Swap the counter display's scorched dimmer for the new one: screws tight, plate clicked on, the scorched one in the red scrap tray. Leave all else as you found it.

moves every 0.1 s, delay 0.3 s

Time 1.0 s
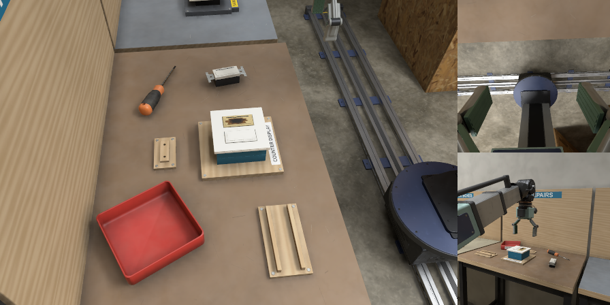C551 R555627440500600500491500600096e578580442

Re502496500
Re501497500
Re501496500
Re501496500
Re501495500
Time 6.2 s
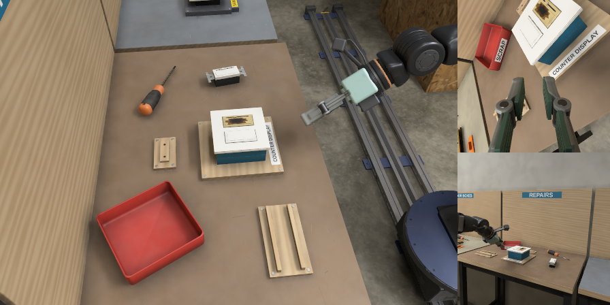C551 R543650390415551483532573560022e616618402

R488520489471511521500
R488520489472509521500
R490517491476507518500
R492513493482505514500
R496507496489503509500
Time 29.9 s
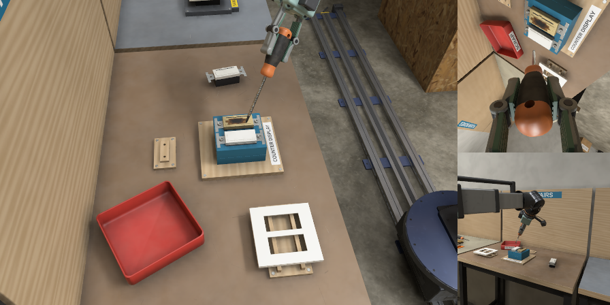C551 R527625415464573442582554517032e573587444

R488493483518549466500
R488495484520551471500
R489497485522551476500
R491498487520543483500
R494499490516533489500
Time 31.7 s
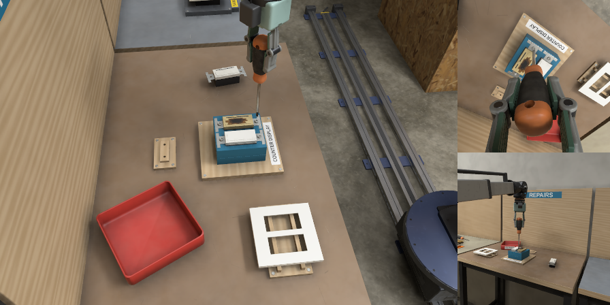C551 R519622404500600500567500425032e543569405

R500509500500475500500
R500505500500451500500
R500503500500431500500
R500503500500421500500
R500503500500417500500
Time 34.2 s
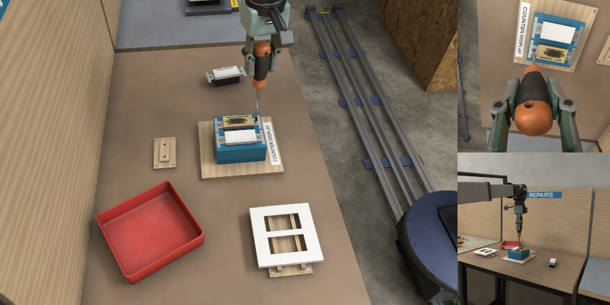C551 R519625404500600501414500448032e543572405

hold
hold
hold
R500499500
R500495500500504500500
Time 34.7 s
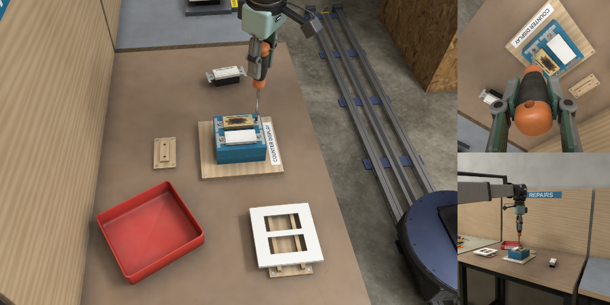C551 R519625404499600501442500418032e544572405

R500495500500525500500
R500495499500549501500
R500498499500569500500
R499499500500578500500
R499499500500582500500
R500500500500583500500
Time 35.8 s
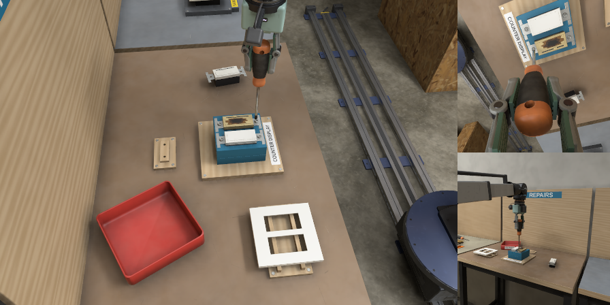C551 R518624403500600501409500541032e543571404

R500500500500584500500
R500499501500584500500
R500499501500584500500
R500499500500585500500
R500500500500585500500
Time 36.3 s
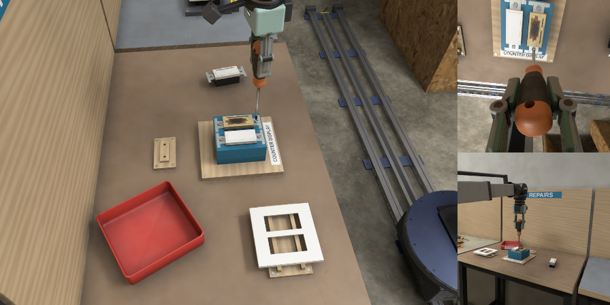C551 R518624403501600500486500599032e543571405

R500500500500584500500
R500500500500584500500
R500500500500584500500
R500500500500584500500
R500500500500584500500
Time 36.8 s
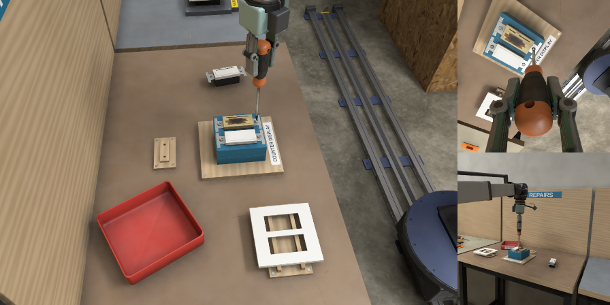C551 R518624404501600499583500555032e542571405

R501500500500580500500
R501503500500560500500
R501507500500531500500
R500507500500491500500
R500505500500456500500
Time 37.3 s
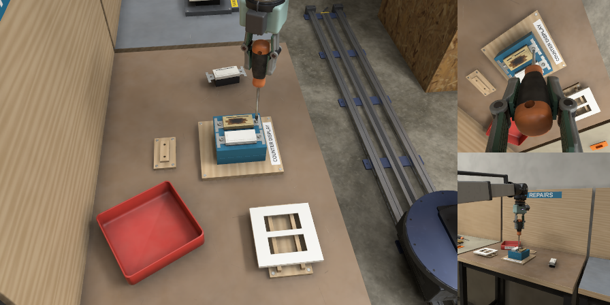C551 R518624404500600499581499442032e543571405

R500503500500433500500
R500503500500421500500
R500503500500417500500
R499503500500415500500
R499503500500415499500
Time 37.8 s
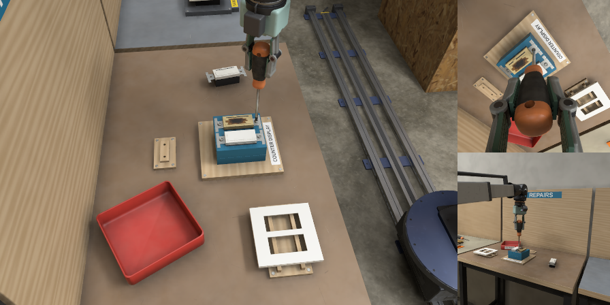C551 R519625404499600499594500466032e543572405

R499503500500415499500
R499503500500415500500
R500503500500415500500
R500503500500414500500
R500503499500414500500
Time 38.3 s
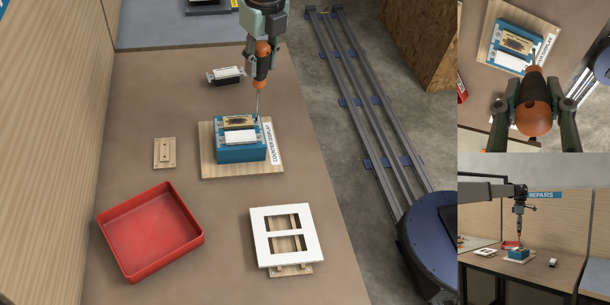C551 R518625404501600499572500569032e542572405

R499503499500414500500
R499503499500415500500
R499503500500415500500
R500503500500415500500
R500503500500415500500
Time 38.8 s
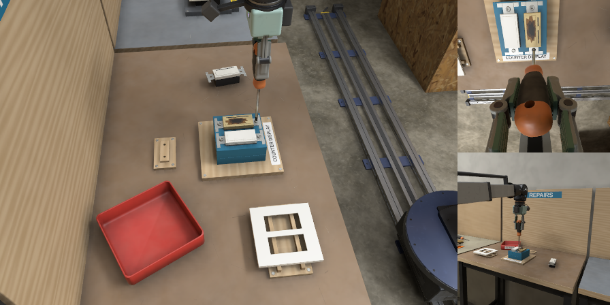C551 R519625404501600500469500595032e542572405

R500503500500415501500
R500503499500415500500
R500503499500414500500
R499503499500414500500
R500502500500418500500
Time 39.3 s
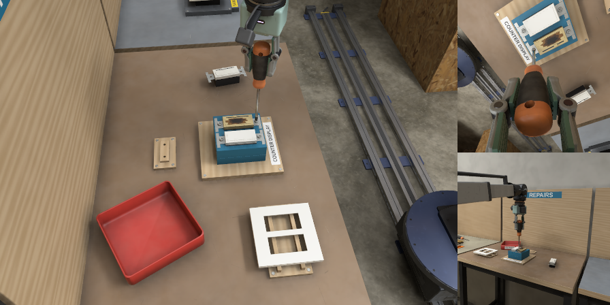C551 R519625404500600501401500514032e543572405

R500499500500440500500
R500495500499468500500
R500495500499509500500
R500495500500543500500
R500497500500567500500
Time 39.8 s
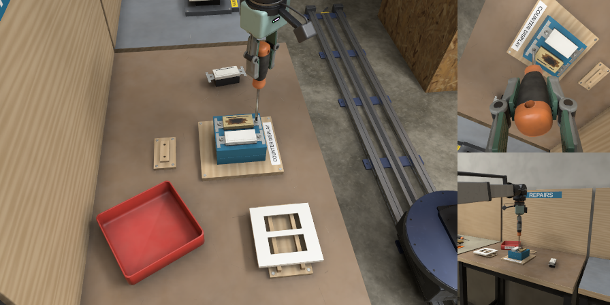C551 R519625404499600501436500423032e544572405

R499499500500578500500
R500499500500582500500
R500500500500583500500
R500500500500584500500
R500500500500584500500
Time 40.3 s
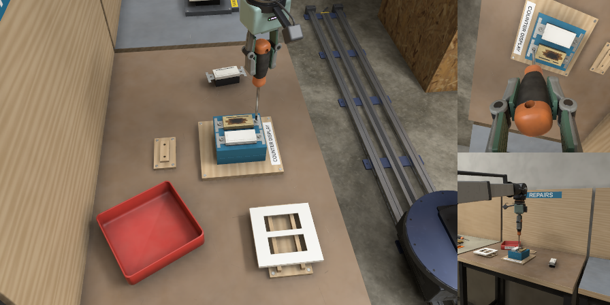C551 R518624404500600501406500465032e543571405

R500500500500584500500
R500500500500584500500
R500500500500584499500
R500500500500584499500
R500500500500584500500
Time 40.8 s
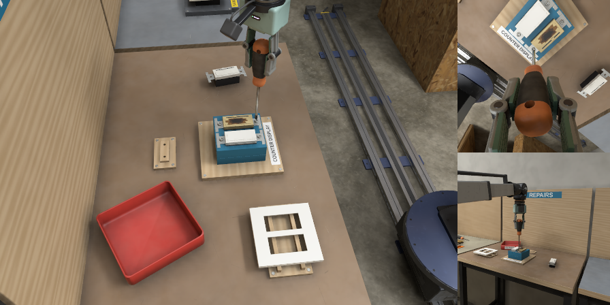C551 R518624404500600501427500569032e543571405

R500500500500585500500
R500500500500585500500
R500499500500584500500
R500499500500584500500
R500499500500584500500
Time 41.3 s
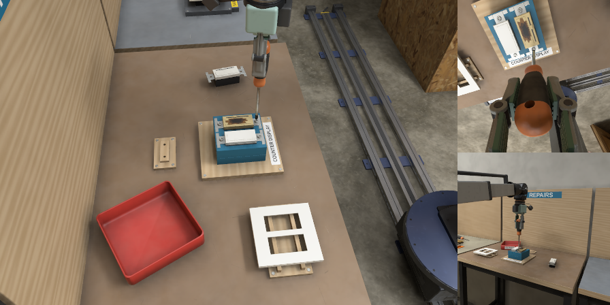C551 R518624404501600500541500591032e543571405

R500500500500584500500
R500500500500584500500
R500500500500584500500
R500500500500580500500
R500500500500560500500
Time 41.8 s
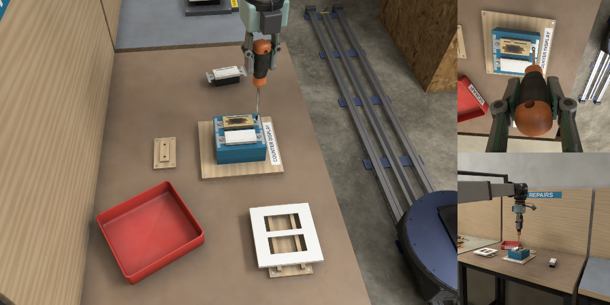C551 R518624403500600499600500503032e543571405

hold
hold
hold
R500500500500502500500
hold
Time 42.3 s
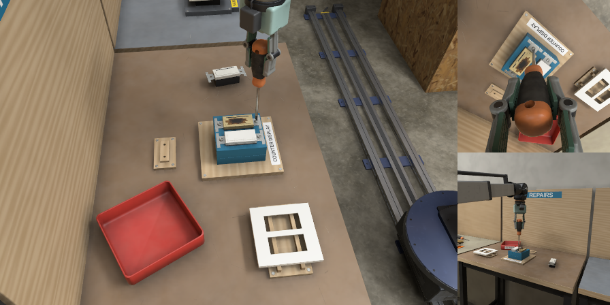C551 R518624403500600499570500429032e543571405

hold
hold
R501503500
R501506500500496500500
R500507500500475500500
R500505500500451500500
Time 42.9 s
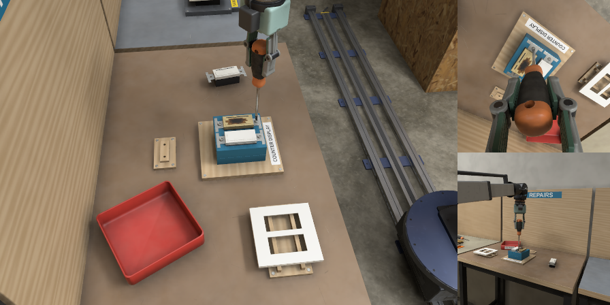C551 R518624403499600499567500426032e543571405

R500503500500431500500
R500502500500421500500
R500502500500417500500
R499502500500416499500
R499502500500416499500
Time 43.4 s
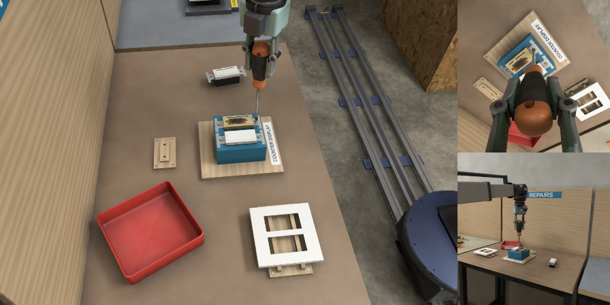C551 R519625404499600499594500466032e543572405

R499502500500416499500
R500502500500415500500
R500502500500415500500
R500502500500415500500
R499502500500415500500
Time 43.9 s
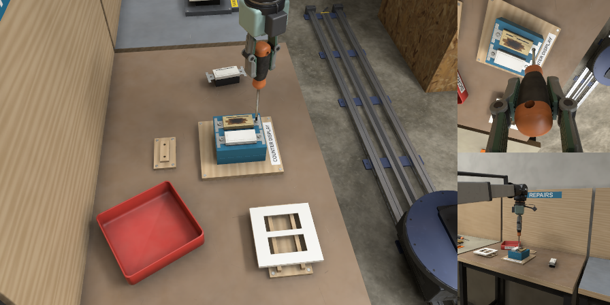C551 R518625404501600499580500561032e543572405

R499502500500415500500
R500502500500415500500
R500502499500415500500
R500503499500416500500
R500502499500416500500
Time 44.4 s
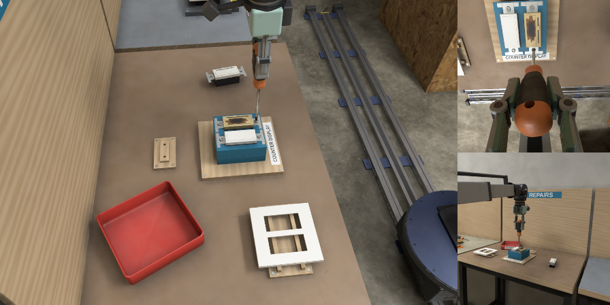C551 R518625404501600500469500595032e542572405

R500502500500415500500
R500503500500415500500
R500503500500415500500
R500503500500415500500
R499502500500419500500
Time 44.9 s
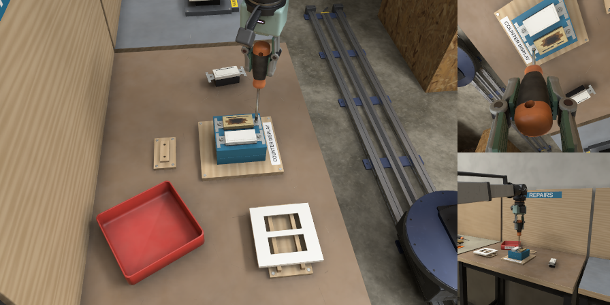C551 R519625404500600501401500513032e543572404

R499499500500440500500
R499495500500469500500
R500495500500510500500
R500495500500544500500
R500497500500567500500
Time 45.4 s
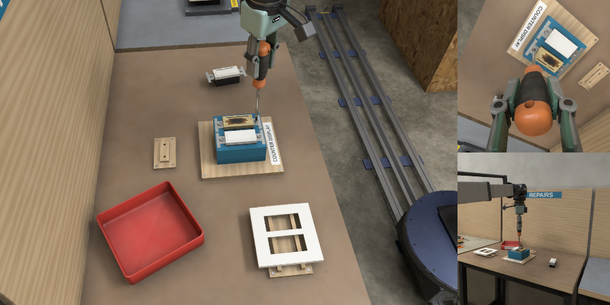C551 R518625404499600501436500423032e543572405

R500499500500578500500
R500499500500582500500
R500500500500583500500
R500500500500584500500
R500500500500584500500
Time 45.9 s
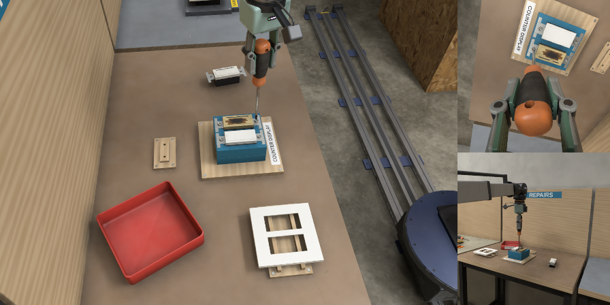C551 R518623404500600501406500465032e543570405

R500500500500584500500
R500500500500584500500
R500500500500584500500
R500500500500584500500
R500500500500584500500
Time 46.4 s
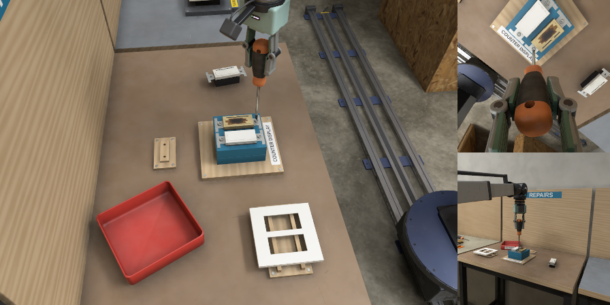C551 R518623404501600501436500577032e543570405

R500500500500584500500
R500499500500584500500
R500499500500584500500
R500499500500584500500
R500500500500585500500
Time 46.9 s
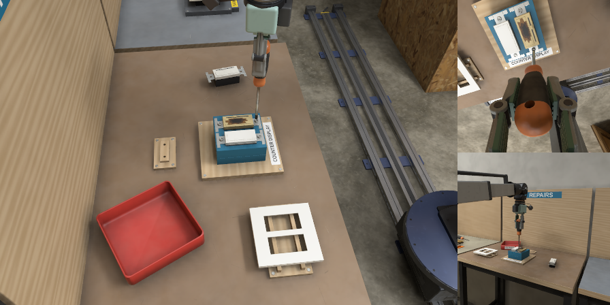C551 R518624404501600500530500595032e543571405

R500500500500585500500
R500500500500585500500
R500500500500584500500
R500500500500580500500
R501504500500559500500
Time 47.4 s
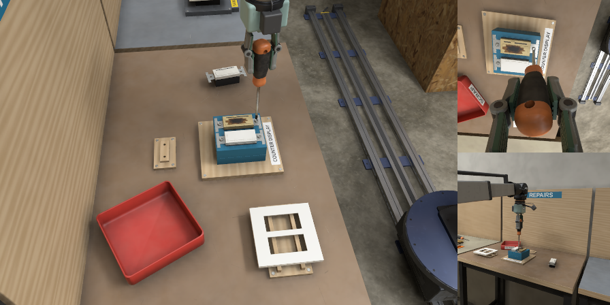C551 R518623404500600499599500514032e543570405

R501507500500531500500
R500507500500490500500
R500504500500456500500
R500502500500433500500
R500502500500421500500
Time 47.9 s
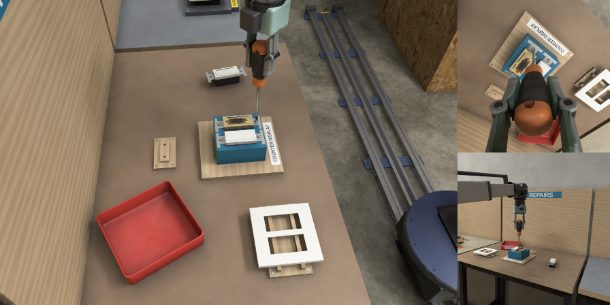C551 R518625404499600499570500429032e543572405

R500502500500417500500
R500502500500415500500
R499502500500415500500
R499502500500415499500
R499502500500415500500
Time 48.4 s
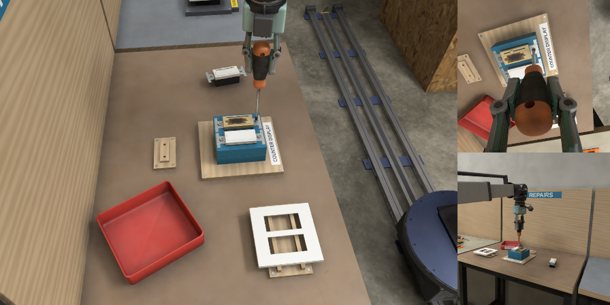C551 R519625404500600499600500509032e543572405

R499502500500415500500
R500502500500414500500
R500502500500414500500
R500502500500414500500
R500502499500415500500
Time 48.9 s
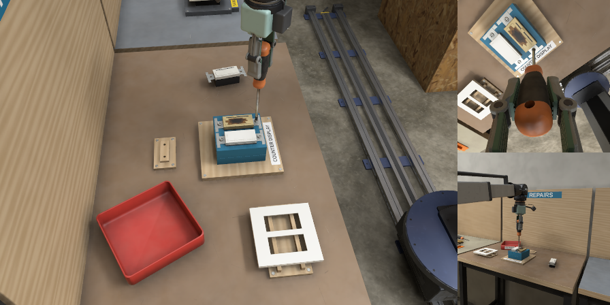C551 R518625404501600500546500589032e543572405

R499502499500415500500
R499502499500415500500
R499502500500415500500
R500502500500415500500
R500502500500414501500
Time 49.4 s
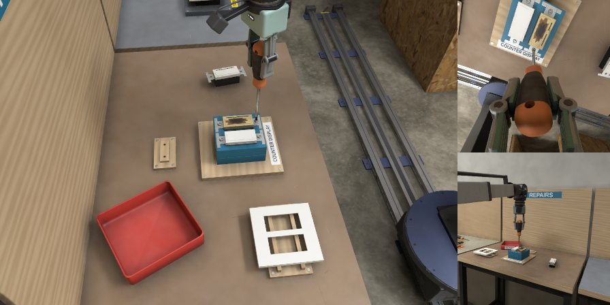C551 R519625404501600501431500572032e543572405

R500502500500414501500
R500502500500414500500
R499502500500419500500
R499502499500440500500
R500502500500464500500
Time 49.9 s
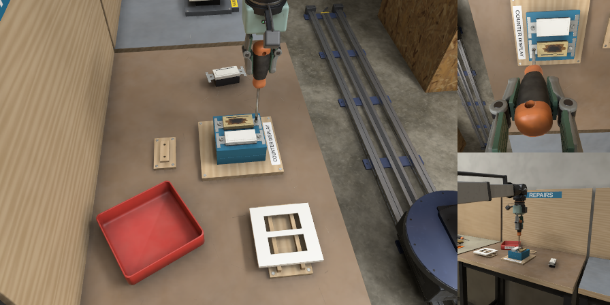C551 R519625404500600501402500480032e543572405

hold
hold
hold
hold
R500499499
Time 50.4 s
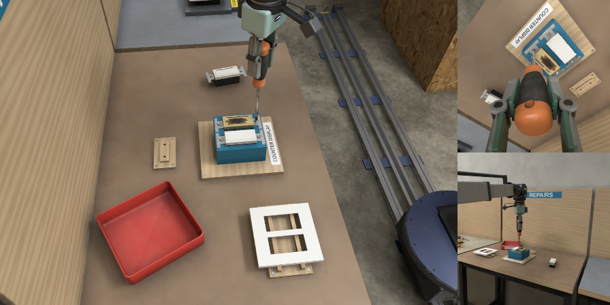C551 R519625404499600501441500419032e543572405

R500495499500503500500
R500495499500524500500
R500495500499549500500
R500497500500569500500
R499499500500579500500
R499499500500582500500
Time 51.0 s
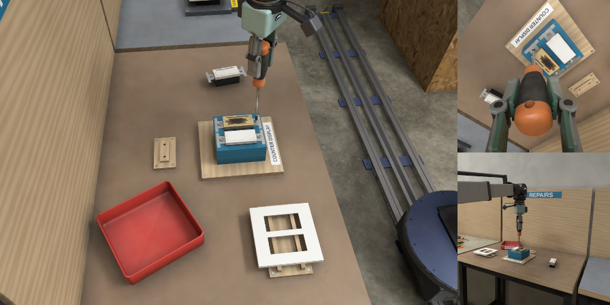C551 R519624403499600501438500421032e544571404

R500500500500583500500
R500500500500584500500
R500500500500584500500
R500500500500584500500
R500500500500584500500
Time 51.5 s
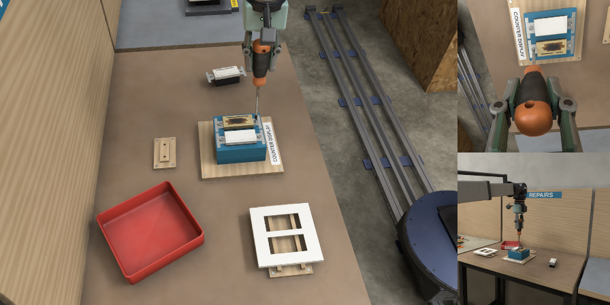C551 R518623403500600501402500519032e543570404

R500500501500584500500
R500500501500584500500
R500500500500584500500
R500500500500585500500
R500499500500585500500
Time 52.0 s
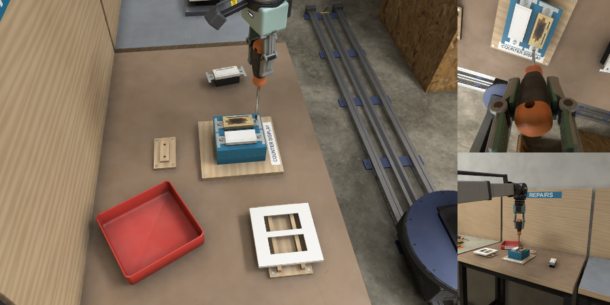C551 R518623404501600501475500597032e543570405

R500499500500585500500
R500499500499584500500
R500500500499584500500
R500500500500584500500
R500500500500584500500
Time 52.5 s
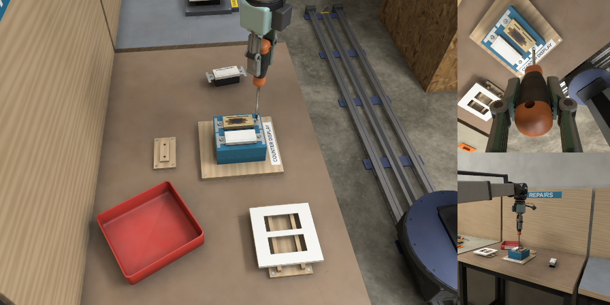C551 R518623404501600500577500564032e543570405

R500500500500584500500
R501500500500580500500
R501504500500559500500
R500507500500531500500
R500507500500491500500
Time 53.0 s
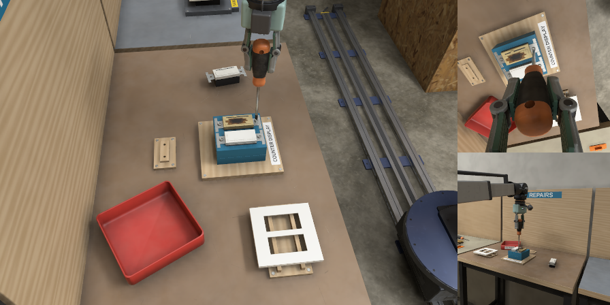C551 R518623403500600499591500459032e543570405

R500504500500456500500
R500503500500433500500
R500503500500421500500
R500502500500417500500
R500502500500415500500
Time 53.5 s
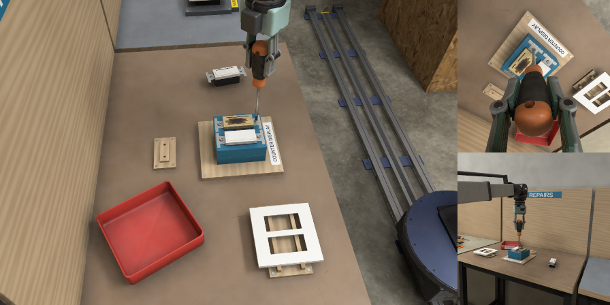C551 R519625404499600499585500448032e543572405

R499502500500415500500
R499502500500415500500
R499502500500415500500
R499502500500415500500
R499502500500415500500
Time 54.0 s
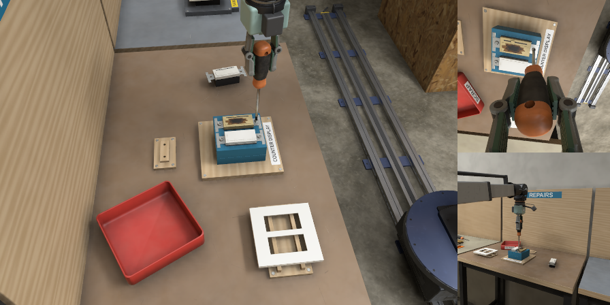C551 R519625404500600499586500551032e543572405

R499502500500415500500
R500502499500415500500
R500502499500414501500
R500502499500414501500
R500502500500414500500
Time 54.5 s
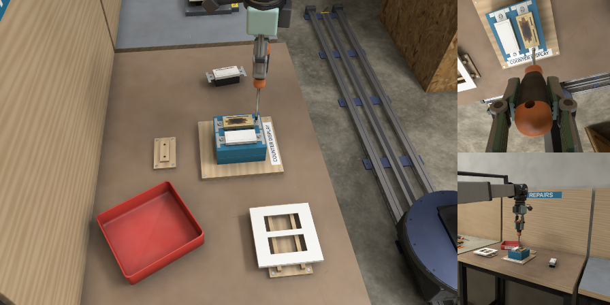C551 R518625404501600500491500600032e542571405

R499502500500415500500
R499502499500415500500
R500502499500415500500
R500502499500415500500
R500502500500415500500
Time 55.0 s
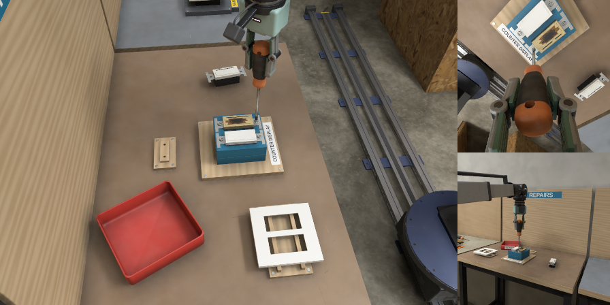C551 R518625404500600501406500535032e543571405

R500502500499419500500
R500502500499439500500
hold
hold
hold
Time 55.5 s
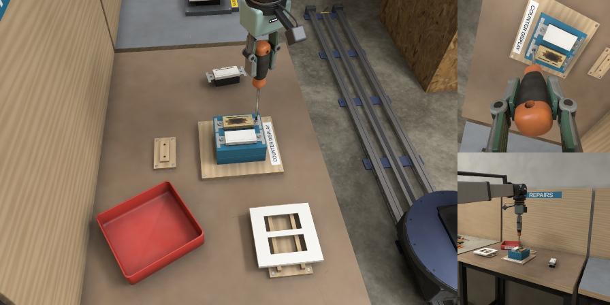C551 R519625404499600501420500440032e543571404

R500503499500497500500
hold
hold
R500498500
R500495500499504500500
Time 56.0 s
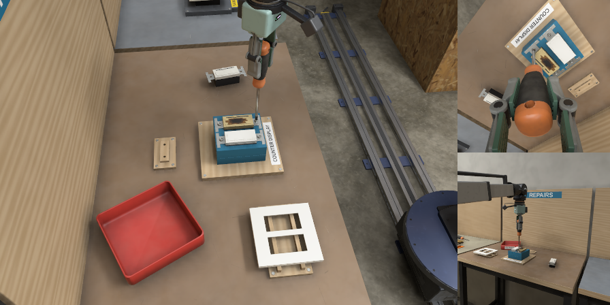C551 R519624404499600501442500418032e544571405

R500494500499523500500
R500495500500546500500
R500497500500564500500
R499499500500574500500
R500499500500577500500
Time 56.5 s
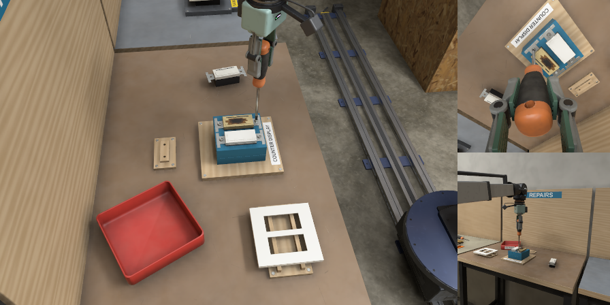C551 R519623404499600500434500425032e544570405

R500500500500578500500
R500500500500579500500
R500500500500579500500
R500500500500579500500
R500500500500579500500
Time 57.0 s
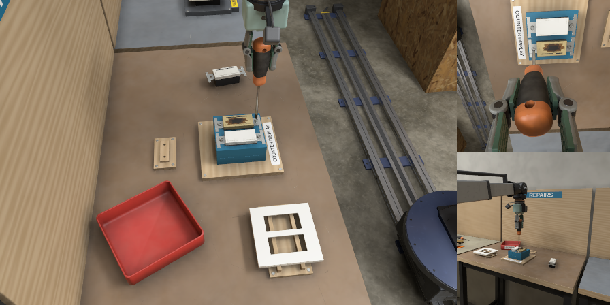C551 R518623404500600501401500512032e543570405

R500500500500579500500
R500500500500579500500
R500500500500579500500
R500500500500579500500
R500500500499579500500
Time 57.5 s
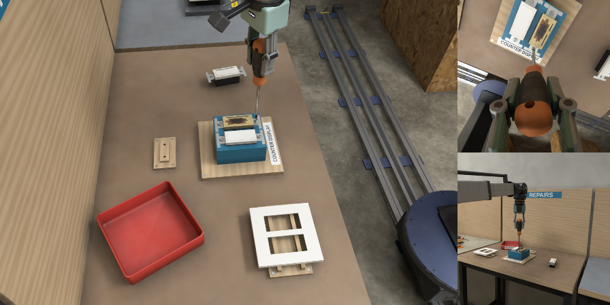C551 R518623404501600501462500592032e543570405

R500500500499575500500
R500503500500555500500
R500507500500529500500
R500507500500491500500
R500505500500459500500
